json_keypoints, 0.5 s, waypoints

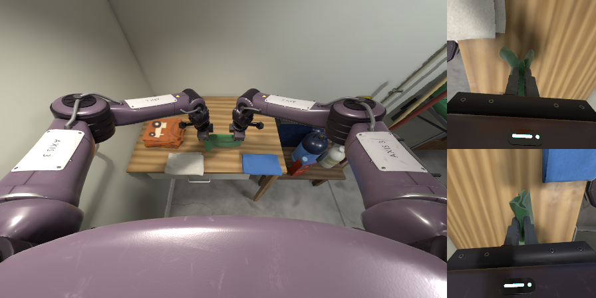R 600 -69 604, 26 3 -97, -97 1 -26, 8. L 602 89 602, 25 -4 -97, 97 0 25, 8. Base. Head 0 58. Camera 132 0 1234, 52 0 -85, 0 -100 0
{"right": {"points": [568.7, -73.0, 719.7, 613.2, -69.1, 607.4, 586.0, -68.9, 600.2]}, "left": {"points": [571.5, 93.4, 717.8, 615.7, 88.9, 605.4, 588.3, 89.0, 598.2]}, "base": [0.0, 0.0, 0.000], "head": [0.000, 1.012]}

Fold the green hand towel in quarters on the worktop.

{"right": {"points": [562.9, -72.5, 723.2, 606.4, -68.7, 610.7, 582.7, -68.4, 604.2]}, "left": {"points": [565.7, 94.2, 721.1, 609.4, 89.7, 608.7, 584.8, 89.9, 602.0]}, "base": [-0.3, 0.2, 0.000]}
